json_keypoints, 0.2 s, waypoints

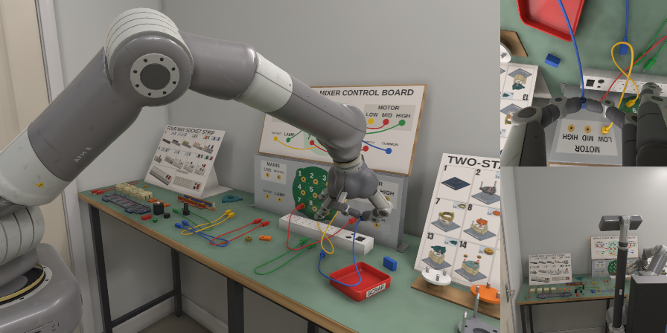R 769 -254 112, 52 7 -85, -16 99 -2, 4, tips 0 -15 159, 30 109 170, 0 12 161, -30 122 159. Base. Camera 47 -651 416, 65 73 -22, 75 -66 -1
{"arm": {"points": [706.1, -262.1, 214.3, 770.9, -265.8, 112.7, 767.1, -242.3, 112.2], "thumb": [0.0, -15.4, 159.1], "index": [30.3, 108.7, 169.7], "middle": [0.0, 11.7, 160.8], "ring": [-30.3, 122.3, 159.3]}, "base": [0.0, 0.0, 0.000]}

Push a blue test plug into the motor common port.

{"arm": {"points": [753.8, -257.9, 163.4, 819.0, -259.2, 62.2, 815.5, -239.6, 61.6], "thumb": [0.0, 0.3, 148.8], "index": [30.3, 113.8, 165.8], "middle": [0.0, -11.2, 145.6], "ring": [-30.3, 122.0, 159.2]}}
